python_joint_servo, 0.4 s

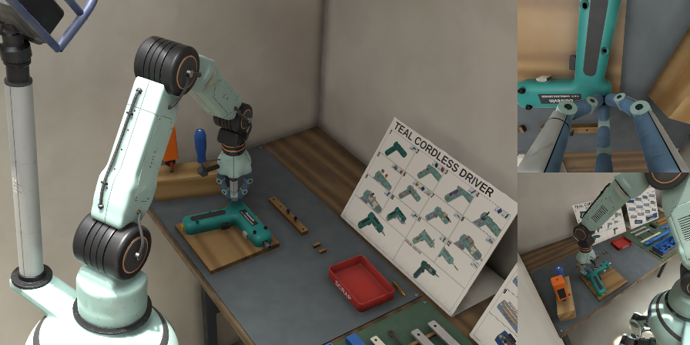R joints -8 20 113 -1 38 -30, 426 67 65, 0 1 -100, 78 63 1, 4, tips 0 -10 147, 9 6 147, -8 5 147. Torso joints 256. Base. Camera -714 -932 1263, 63 50 -59, 63 -78 0
arm.servo_j([-0.147, 0.356, 1.965, -0.024, 0.662, -0.519])
arm.gripper.move(0.004)
arm.move_thumb(0.000, -0.010, 0.147)
arm.move_index(0.009, 0.006, 0.147)
arm.move_middle(-0.008, 0.005, 0.147)
torso.move(0.256)
base.move(0.000, 0.000, 0.000)

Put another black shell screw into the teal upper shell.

arm.gripper.move(0.015)
arm.move_thumb(0.000, -0.017, 0.146)
arm.move_index(0.013, 0.008, 0.147)
arm.move_middle(-0.012, 0.007, 0.147)
base.move(0.000, 0.000, 0.001)
